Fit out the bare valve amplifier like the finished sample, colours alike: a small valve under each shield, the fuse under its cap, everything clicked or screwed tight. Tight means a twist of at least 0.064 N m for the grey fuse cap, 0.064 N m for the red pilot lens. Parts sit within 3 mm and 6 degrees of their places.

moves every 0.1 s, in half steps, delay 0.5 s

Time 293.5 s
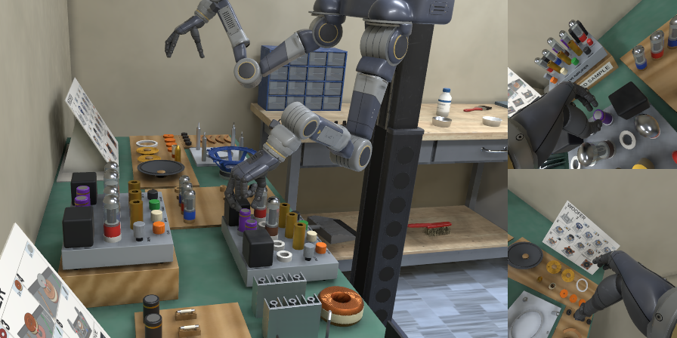C519 R440555715500600500403500475096t515488623i521606624m504606625r487607622l472604602e498566698 L500619531500600500597500525023t515473624i524434625m507435625r490459566l478461559e571600588

Lt499496500i500504500m500506500
Lt500496500i500504500m500505499
Lt500496500i500504500
Lt500496500i500504500m500502500
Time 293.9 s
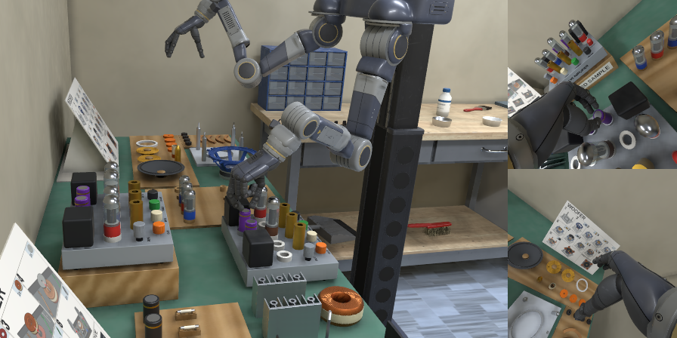C519 R440555715500600500403500475096t515488623i521606624m504606625r487607622l472604602e498566698 L500619531500600500597500525013t516468624i524438625m507442626r490459566l478461559e571600588

Lt500496500i500504500
Lt500495500i500505500
L503502500t500497499i499501500m500501499
L503512500t501490496i499504498m499505497r500500498l501499499
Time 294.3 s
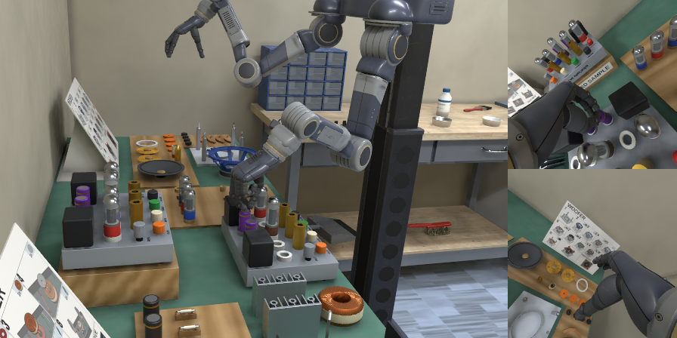C519 R440555715500600500403500475096t515488623i521606624m504606625r487607622l472604602e498566698 L500619531500600500597500525003t515464624i524443625m507449625r490459566l478461559e571600588

L503520503t501489496i499504498r500500497l501499497
L504526504t500492498i499503499m499504498
L504534504t501486495i498506498m499507497r500500497l500500498
L503542503t502480492i497509496m499510495r500500497l500500498
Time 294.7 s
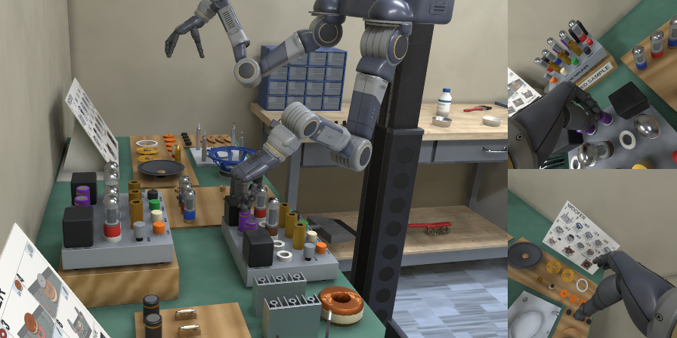C519 R440555715500600500403500475096t515488623i521606624m504606625r487607622l472604602e498566698 L500619531500600500597500525000t515459625i524448626m507449626r490459566l478461559e571600588

L503546500l500500498
Lm500509495r500500497l501499498
L500534500l501499498
L499516499r500499497l500499498
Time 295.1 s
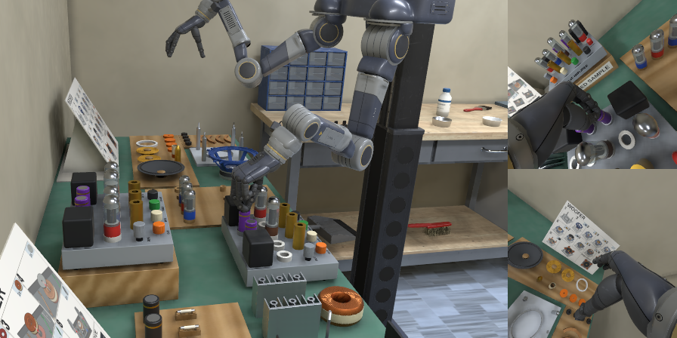C519 R441555716500600500403500475096t515488623i521606624m504606625r487607622l472604602e498566698 L500620532499600499597502525000t515457624i523449625m506450625r490459563l479460556e572600588

L497498497t503485493i499507497m499506496r500500499l500500499
L499482499t501496497i500499499m500498498r500500502l501500502
L501474501t500510500i501490500m500488500r500501506l501501506
Lt500515502i501488501m501486501l500501505
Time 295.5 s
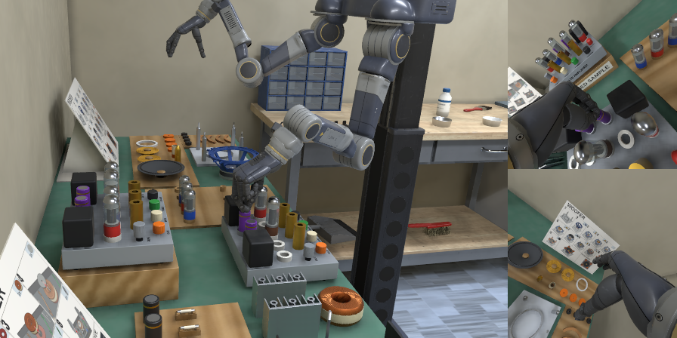C519 R441555716500600500403500475096t515488623i521606624m504606625r487607622l472604602e498566698 L501620532498600498597502525000t514456623i522449625m506451625r490460560l479460554e573600589

Lt500514502i501490501r500500504l500501504
L503498500
Li500498500m500498500r500500502
Ll500500501
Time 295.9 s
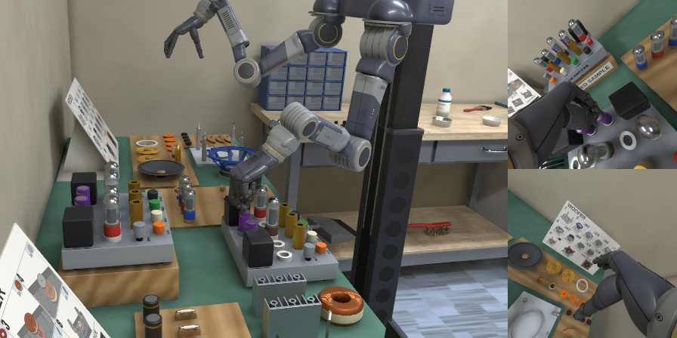C519 R439556715500600500403501475096t515488623i521606624m504606625r487607622l472604602e497566698 L499618531500600500597500525000t515456623i523447625m506449624r490459560l479460554e571600588

hold
L501500501
hold
hold
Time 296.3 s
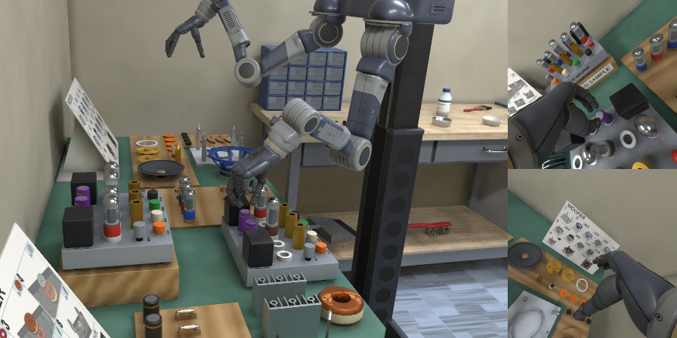C519 R440555716500600500403500475096t515488623i521606624m504606625r487607622l472604602e497566698 L500617531500600500597500525019t515470624i524436625m506436625r490460565l479461559e571600587

hold
hold
L491490514
L477480529t500505500i500496500m500496500
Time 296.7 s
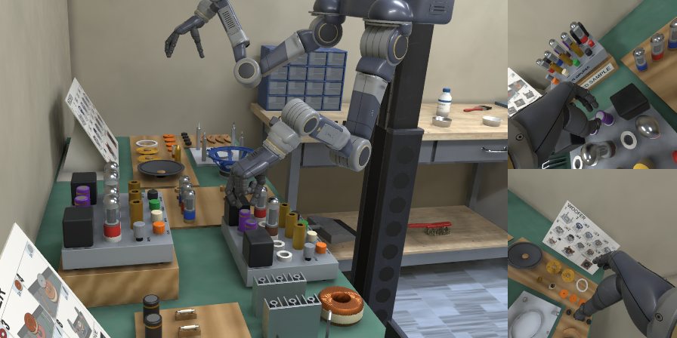C519 R440555715500600500403500475096t515488623i521606624m504606625r487607622l472604602e497566698 L500617531500600500597500525020t515470624i524436625m506436625r490460566l479461560e571600587

L461482549t500511500i500489500m500489500
L450492564
L444498572
L441500575
L441502575
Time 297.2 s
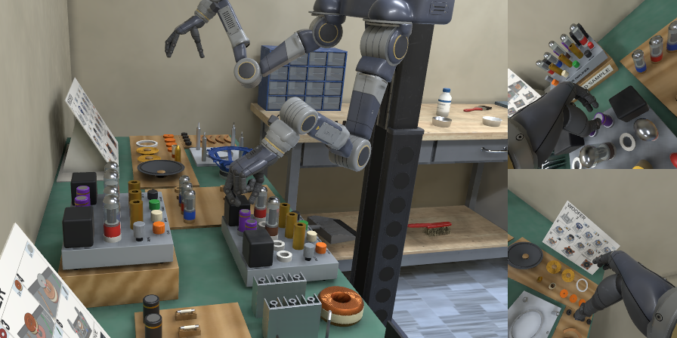C519 R440555715500600500403500475096t515488623i521606624m504606625r487607622l472604602e498566698 L498616533500600500597500525020t515471624i524436625m506436625r490460566l479461560e571600587

L443504574
L443506574
L441506572
L447506567
